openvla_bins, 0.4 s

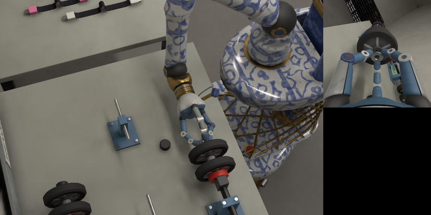R 124 93 1599, 32 84 -43, -80 0 -60, 24, tips 0 -20 146, 17 10 146, -18 10 146. Base. Camera 1537, 3 -47 -88

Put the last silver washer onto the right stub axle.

131 134 125 128 128 128 16 128 128 128 128 128 128 128 128 128 128 128 128
